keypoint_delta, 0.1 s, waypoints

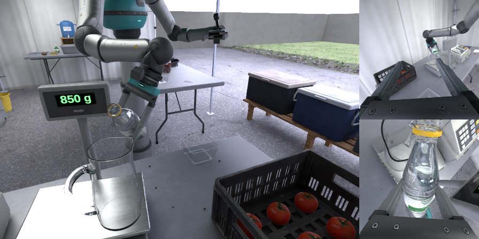R -150 270 515, -44 86 -26, -86 -32 39, 63. L 153 73 1013, -28 7 -96, -95 8 29, 80. Camera 580, 0 43 90, 100 0 0

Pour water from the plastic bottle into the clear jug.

R499493494498505518505506511 L500500501
